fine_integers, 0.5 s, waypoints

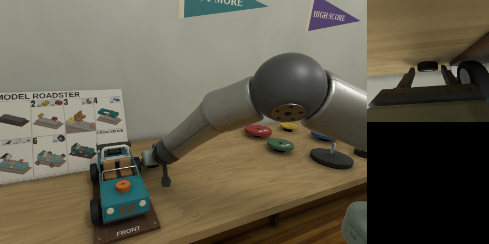R 684 -287 864, 41 -70 -58, 86 51 0, 68. Base. Camera 504 402 1250, 10 -95 -31, -99 -11 3
68397,-28680,86374,11217,19533,-5730,6780,0,0,0

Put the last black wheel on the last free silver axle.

68929,-29403,85785,11199,19534,-5706,6780,2,2,1
